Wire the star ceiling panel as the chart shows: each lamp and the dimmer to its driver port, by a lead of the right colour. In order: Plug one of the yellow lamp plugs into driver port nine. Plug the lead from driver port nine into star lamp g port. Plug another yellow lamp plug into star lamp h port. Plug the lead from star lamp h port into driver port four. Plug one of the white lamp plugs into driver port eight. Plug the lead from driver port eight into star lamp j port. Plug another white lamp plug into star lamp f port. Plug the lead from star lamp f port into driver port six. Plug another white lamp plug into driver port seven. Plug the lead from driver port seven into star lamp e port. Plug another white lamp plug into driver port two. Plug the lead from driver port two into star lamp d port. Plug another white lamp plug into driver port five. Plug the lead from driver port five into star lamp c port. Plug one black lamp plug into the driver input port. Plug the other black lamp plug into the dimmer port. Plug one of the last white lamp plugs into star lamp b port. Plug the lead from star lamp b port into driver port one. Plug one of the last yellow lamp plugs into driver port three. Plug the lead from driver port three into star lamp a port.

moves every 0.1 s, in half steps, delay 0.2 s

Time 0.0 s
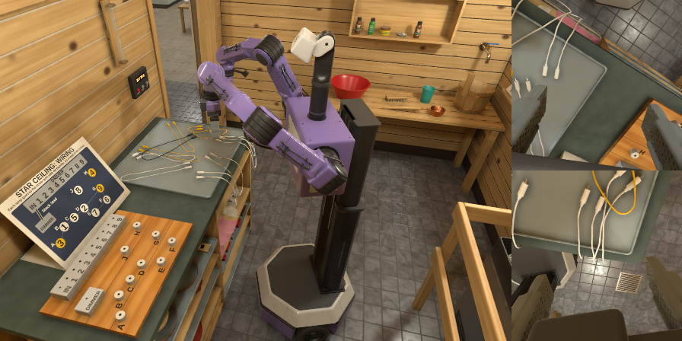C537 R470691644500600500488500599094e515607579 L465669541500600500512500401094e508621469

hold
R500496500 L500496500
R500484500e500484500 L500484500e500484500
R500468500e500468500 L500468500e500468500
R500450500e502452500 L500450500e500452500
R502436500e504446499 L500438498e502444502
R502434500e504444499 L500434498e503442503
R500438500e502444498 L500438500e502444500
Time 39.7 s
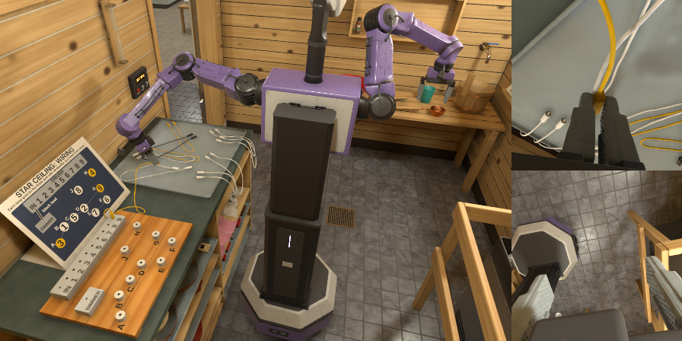C537 R688662590500600500596500473094e610578573 L394721559525596509455504589011e434629608

L533470348459494567500
L547484353462492563500
L559494361465492556500
L566498369468494550500
L573500375469494546500
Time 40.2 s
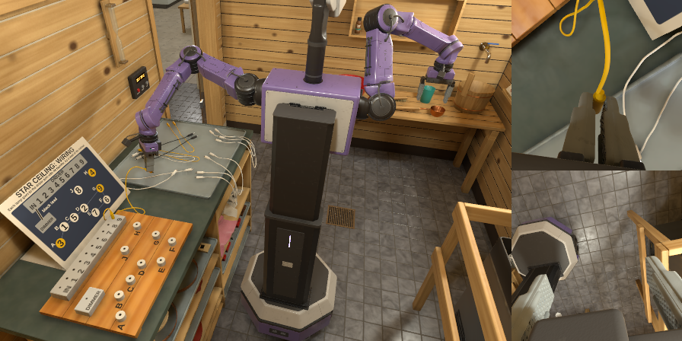C537 R687662590500600500596500473094e610578573 L398712529480596482448505585011e437628611

L578502378471494547500
L584504379473496547500
L588510378473496547500
L588524380474498545500
L586540388476498542500
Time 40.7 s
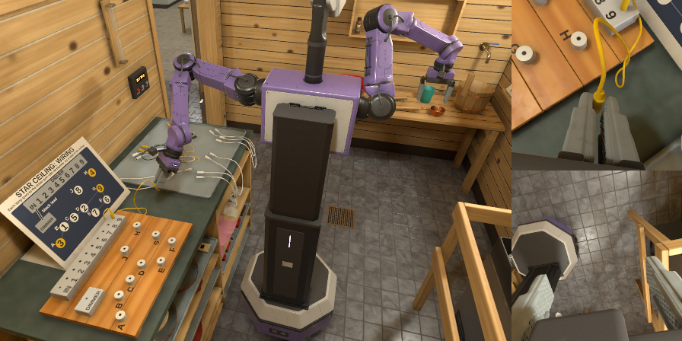C537 R687662590500600500596500473094e610578573 L413713504451579464443503582011e428637598

L569550411480498535500
L550550439487498524500
L529536470
L515520487497498505500
hold
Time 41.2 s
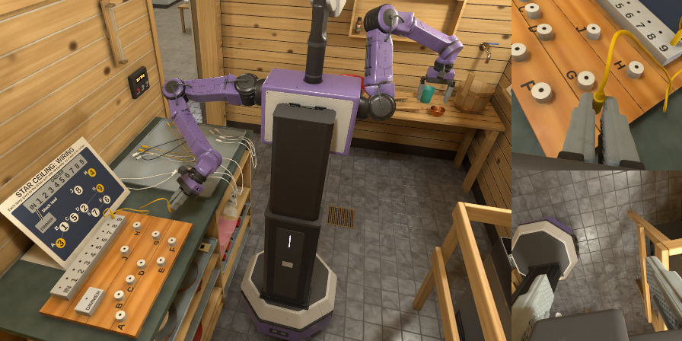C537 R687662589500600500596500473094e611578573 L427720485434559453442500581011e424651575

hold
hold
hold
L475508484
L452516467
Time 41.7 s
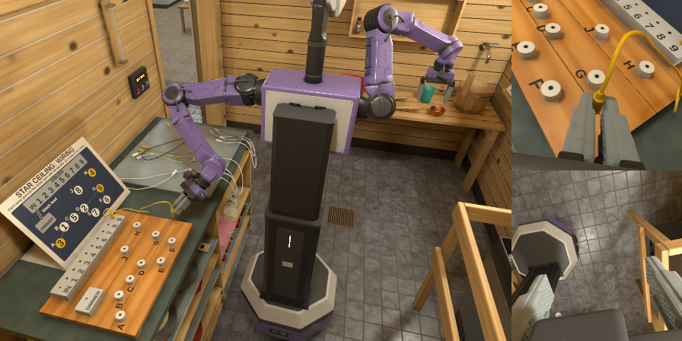C537 R687662590500600500596500473094e610578573 L428722484434558452441500581011e424652573

L438522458
L438524456500500500500
L445524461
L454522467
L464520476
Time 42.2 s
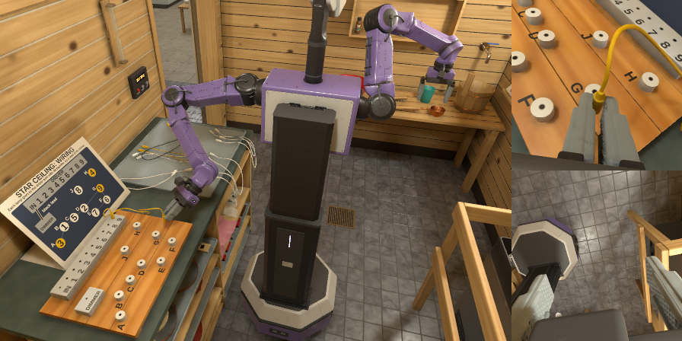C537 R687662590500600500596500473094e610578573 L420725479434558452442500581011e424653571

L475518482500500500500
L486518491
L493516496
L498516500
L500516500
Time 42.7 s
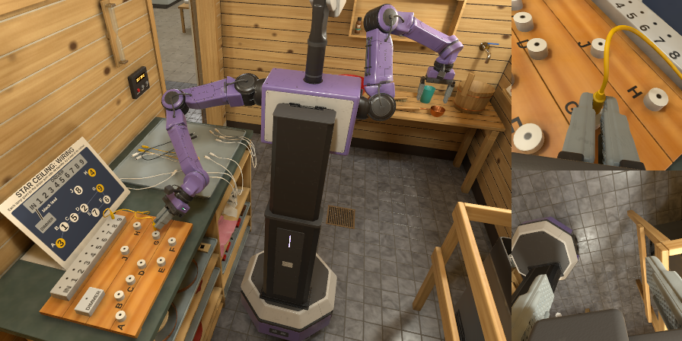C537 R687662590500600500596500473094e611578573 L413729473433557452442500581011e424655567

L500516500
L500516498
L500514500
L500510500502500498500
hold
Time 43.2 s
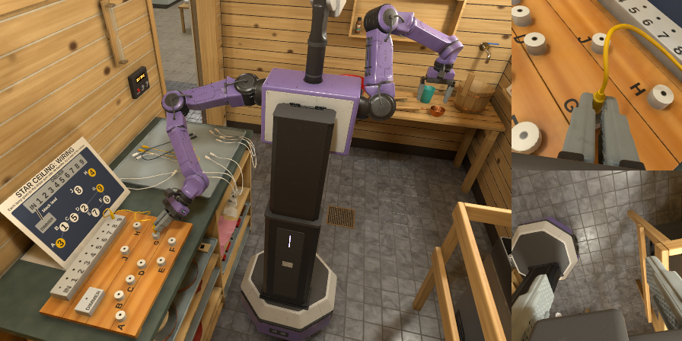C537 R688662590500600500596500473094e610578573 L412732473433557452442500581011e425656566

hold
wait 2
L498512500
L498516500501500496500e502508500
L498524500e502510498
L498528500503500495500e503512497
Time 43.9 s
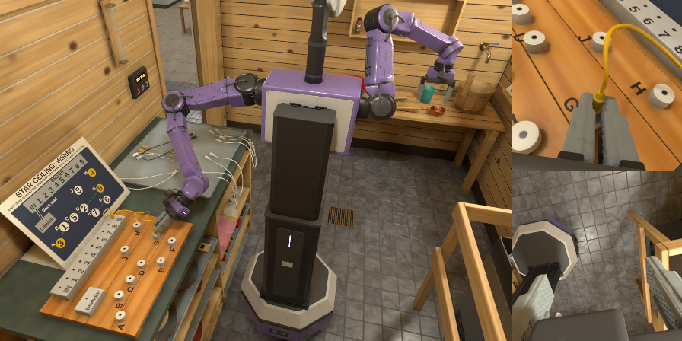C537 R688662590500600500596500473094e610578573 L412733473433557452442499581011e425656566

L498528500
hold
hold
hold
hold
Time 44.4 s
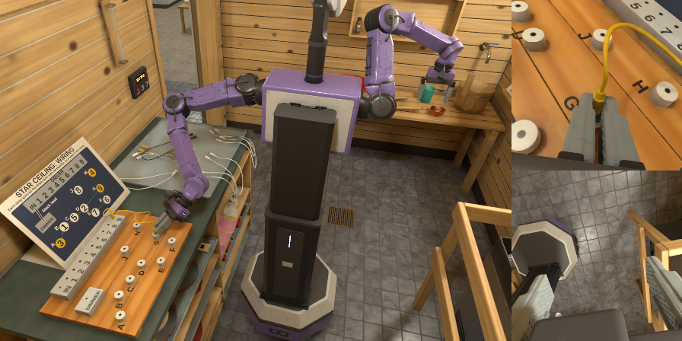C537 R688662590500600500596500473094e611578573 L412734473433557452442500581011e425658565

L500512502503500497500
L500506502
L502502502500500498500
L502498502
hold
hold
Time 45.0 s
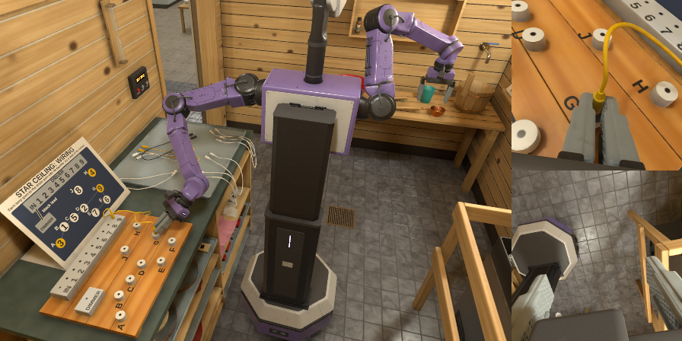C537 R687662590500600500596500473094e610578573 L412734473433557452442500581011e425658566

hold
L502500500
L502502500500500500510
L502504500500500500506
hold
L500502500
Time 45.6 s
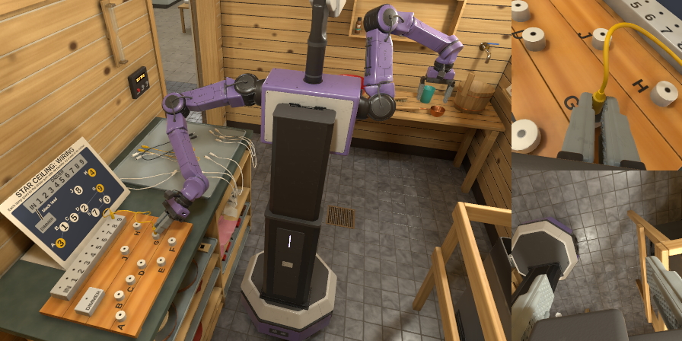C537 R687662590500600500596500473094e610578573 L412734473434558452442500581021e425658566

L502498502
L512488509
L528474521
L548458533
L562448544500500500506
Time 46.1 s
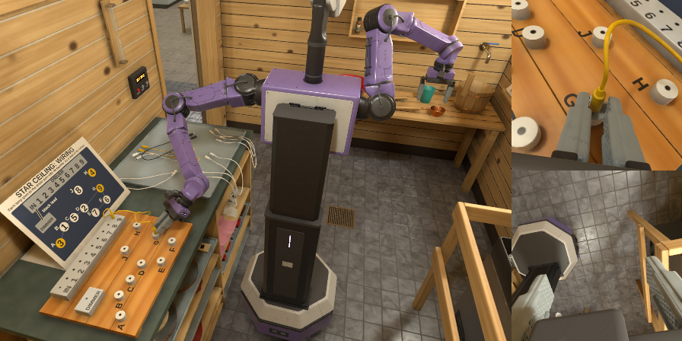C537 R687662590500600500596500473094e610578573 L414734474434558452442500581017e425657567

L564446545
L557450541
L537466527
hold
hold
